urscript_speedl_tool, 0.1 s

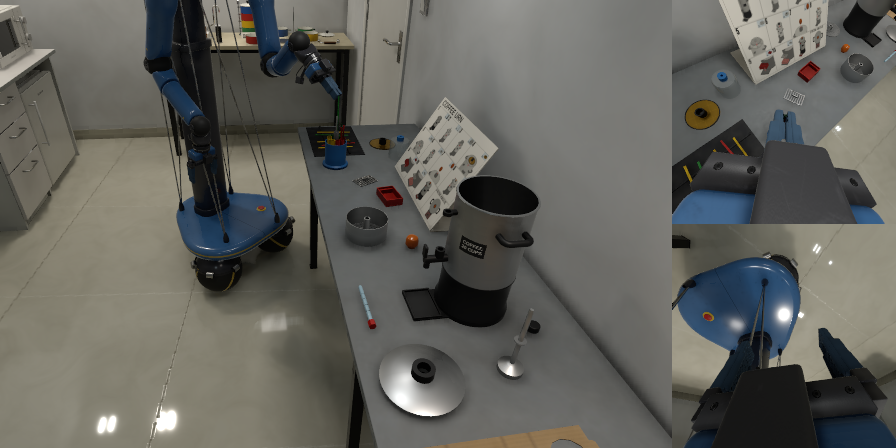R -511 884 1644, -11 99 11, -65 2 -76, 94. L 18 506 1559, 60 64 -47, -61 0 -79, 5. Base. Camera 1520, 2 56 83, 100 -3 0

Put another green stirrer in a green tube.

speedl(in_tool([0.000, 0.000, 0.000, 0.00, 0.00, 0.00]), a=5) # right
rq_move(0) # right
speedl(in_tool([-0.079, -0.002, 0.060, 0.00, 0.00, 0.00]), a=5) # left
rq_move(255) # left
set_base([0.000, 0.000, 0.00])
